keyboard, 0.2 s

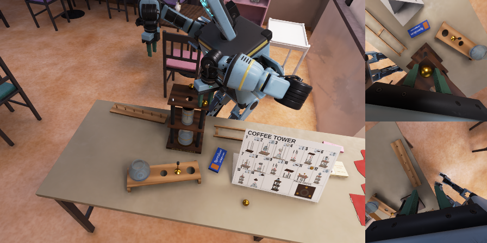R -137 604 1050, 0 100 1, 39 -1 92, 42. L 130 634 690, -1 100 -2, -91 -2 -41, 38. Base. Camera 993, 4 74 67, 100 -5 0

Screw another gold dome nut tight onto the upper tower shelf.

L> q12
